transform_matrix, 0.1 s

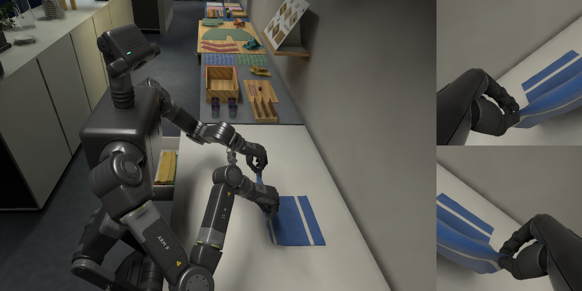R 450 -116 995, 25 0 -97, 97 1 25, 0, tips 17 37 125, 22 52 126, 9 52 127, -13 47 122, -27 49 110. L 446 79 995, 25 0 -97, -97 -1 -25, 0, tips 15 -36 125, 22 -51 126, 7 -50 125, -13 -47 122, -27 -49 109. Base. Camera 233 -725 1731, 5 79 -61, 100 -3 4
right matrix: -0.010 0.969 0.248 0.450 1.000 0.010 0.002 -0.116 -0.001 0.248 -0.969 0.995; gripper: 0.000; thumb: 0.017 0.037 0.125; index: 0.022 0.052 0.126; middle: 0.009 0.052 0.127; ring: -0.013 0.047 0.122; little: -0.027 0.049 0.110
left matrix: 0.009 -0.969 0.245 0.446 -1.000 -0.009 0.003 0.079 -0.001 -0.245 -0.969 0.995; gripper: 0.000; thumb: 0.015 -0.036 0.125; index: 0.022 -0.051 0.126; middle: 0.007 -0.050 0.125; ring: -0.013 -0.047 0.122; little: -0.027 -0.049 0.109
base: 0.000 0.000 0.000

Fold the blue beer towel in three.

right matrix: -0.010 0.977 0.212 0.430 1.000 0.011 -0.003 -0.117 -0.005 0.212 -0.977 0.977; thumb: 0.020 0.074 0.106; index: 0.019 0.031 0.116; middle: 0.005 0.039 0.120
left matrix: 0.009 -0.978 0.210 0.427 -1.000 -0.010 -0.002 0.080 0.004 -0.210 -0.978 0.977; thumb: 0.019 -0.072 0.107; index: 0.019 -0.029 0.115; middle: 0.005 -0.040 0.120
